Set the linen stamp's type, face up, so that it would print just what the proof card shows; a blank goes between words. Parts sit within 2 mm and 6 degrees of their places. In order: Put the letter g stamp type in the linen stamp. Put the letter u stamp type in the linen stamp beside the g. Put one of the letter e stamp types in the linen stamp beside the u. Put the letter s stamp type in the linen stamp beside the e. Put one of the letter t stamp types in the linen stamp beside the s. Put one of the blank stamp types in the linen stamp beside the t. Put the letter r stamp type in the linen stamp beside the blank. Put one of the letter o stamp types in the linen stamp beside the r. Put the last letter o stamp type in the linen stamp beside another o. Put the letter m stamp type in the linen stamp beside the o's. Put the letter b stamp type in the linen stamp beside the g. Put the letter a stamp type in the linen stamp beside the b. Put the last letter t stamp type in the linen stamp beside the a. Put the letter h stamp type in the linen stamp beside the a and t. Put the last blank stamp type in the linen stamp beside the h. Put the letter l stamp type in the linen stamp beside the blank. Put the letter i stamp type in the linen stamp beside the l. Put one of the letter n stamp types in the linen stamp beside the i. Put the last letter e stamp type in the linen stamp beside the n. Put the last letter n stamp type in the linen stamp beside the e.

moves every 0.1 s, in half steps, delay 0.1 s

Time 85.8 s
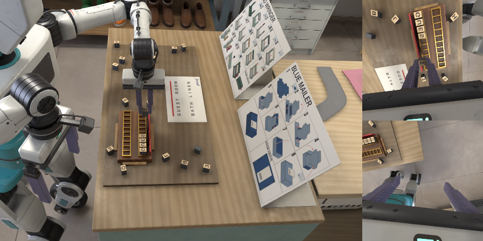C549 R449680356500600500474500403128e399632304 L493725442505600500400505494021e481669516

L493534450498496499500
L498524478
hold
L500500500
hold
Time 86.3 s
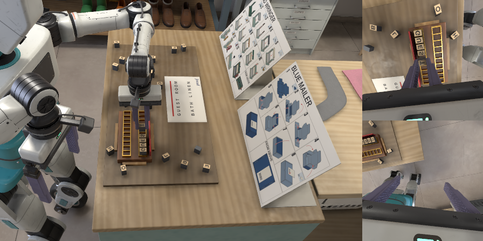C549 R449680356500600500474500403128e399632304 L492730435505600499400505492021e484672511

L500502500
L502514501
L502526501500498500500
L502528501
L500526500
L500522500e500502500
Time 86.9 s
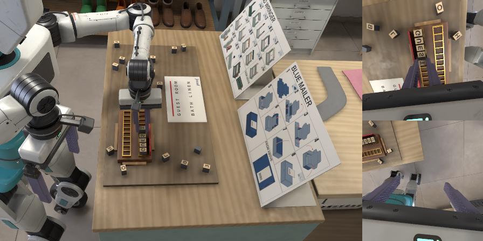C549 R449680356500600500474500403128e399632304 L492735435505600499400505491021e484675511

L498518499
hold
L500502500
hold
hold
L500500500500500500510
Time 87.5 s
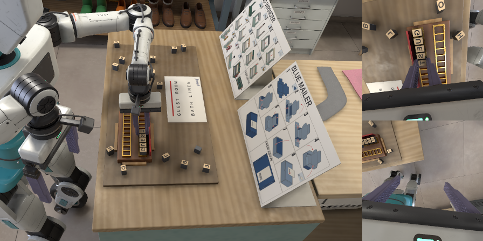C549 R449680356500600500474500403128e399632304 L492738435505600499401505491021e484675511

L500500500500500500504
hold
hold
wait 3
L502478501
L501456503500502500507
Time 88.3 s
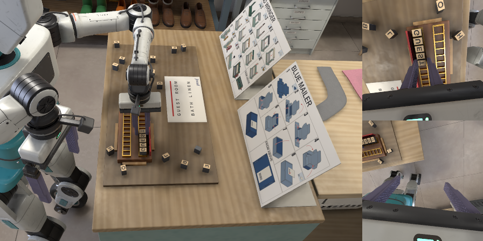C549 R449680356500600500474500403128e399632304 L492738435505600499400505491025e484674511

L499454515501506498500
L492466533501512498500
L486478563502522501500
L481488589501532503500
L477496605503538503500
